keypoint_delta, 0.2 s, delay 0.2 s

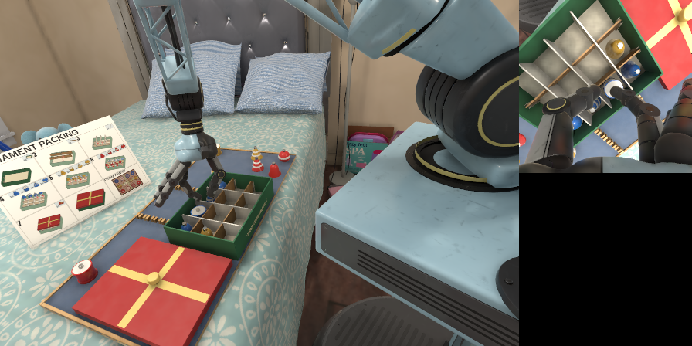R -217 452 635, -1 97 -24, -90 -12 -42, 15, tips 0 -20 176, 30 125 156, 0 18 179, -30 124 157. Base. Camera 570, -6 54 84, 99 12 0

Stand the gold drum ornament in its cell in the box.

R499500597491502509483499506t500500500i500499500m500501500r500501499 B500500500
